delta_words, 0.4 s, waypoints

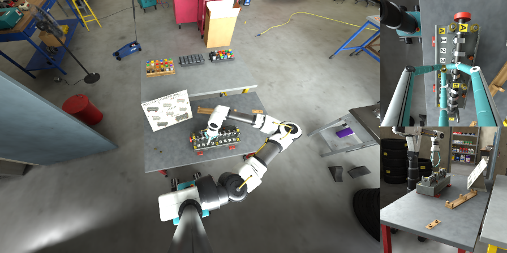R 144 930 367, -1 100 0, 30 0 96, 12, tips 0 -11 198, 11 7 199, -11 7 199. Base. Camera 1136, 0 89 46, 100 0 0

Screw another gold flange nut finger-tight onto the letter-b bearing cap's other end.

R right 73 up 1 away 33 ccw 36 close 12t500512495i484490493m517490493 B500500500
